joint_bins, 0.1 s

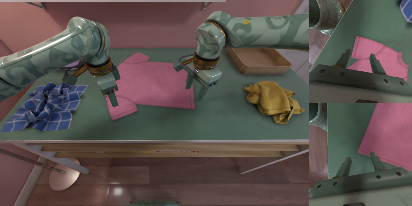R joints 116 34 -108 101 -108 94 -82, 511 -149 106, 0 0 -100, 88 47 0, 57. L joints 87 36 -70 108 130 -131 55, 485 154 106, 0 1 -100, 88 48 0, 58. Torso joints 249. Base. Head 0 52. Camera 180 0 456, 62 0 -78, 0 -100 0

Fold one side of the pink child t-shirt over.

126 129 129 127 126 127 142 125 125 125 129 127 126 126 117 127 128 128 128 128 128 128
